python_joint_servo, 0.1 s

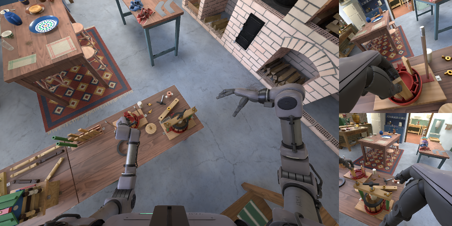R joints 16 47 116 84 -86 9, 461 -291 459, -26 42 -87, 86 52 0, 96, tips 15 -12 123, 26 105 124, 5 106 125, -16 106 122, -40 102 103. L joints -6 -3 94 -25 -55 56, 455 298 164, 15 -15 -98, -71 -71 0, 6, tips 15 -37 124, 22 -59 125, 5 -57 125, -12 -43 56, -28 -40 51. Torso joints 694. Base. Head 0 69. Camera 216 0 981, 36 0 -93, 0 -100 0
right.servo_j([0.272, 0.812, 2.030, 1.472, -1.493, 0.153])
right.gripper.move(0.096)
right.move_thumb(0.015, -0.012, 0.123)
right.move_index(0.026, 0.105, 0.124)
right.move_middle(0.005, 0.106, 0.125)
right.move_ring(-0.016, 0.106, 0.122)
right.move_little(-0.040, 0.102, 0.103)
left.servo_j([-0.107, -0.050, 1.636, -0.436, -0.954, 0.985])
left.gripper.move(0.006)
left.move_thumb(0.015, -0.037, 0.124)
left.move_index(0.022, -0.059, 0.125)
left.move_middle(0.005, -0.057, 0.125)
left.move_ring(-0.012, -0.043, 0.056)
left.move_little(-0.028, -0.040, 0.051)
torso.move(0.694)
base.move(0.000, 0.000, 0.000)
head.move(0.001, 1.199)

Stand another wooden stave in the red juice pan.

left.servo_j([-0.106, -0.046, 1.617, -0.438, -0.936, 0.995])
left.gripper.move(0.000)
left.move_thumb(0.017, -0.058, 0.117)
left.move_index(0.020, -0.050, 0.122)
left.move_middle(0.005, -0.047, 0.120)
left.move_little(-0.027, -0.039, 0.051)
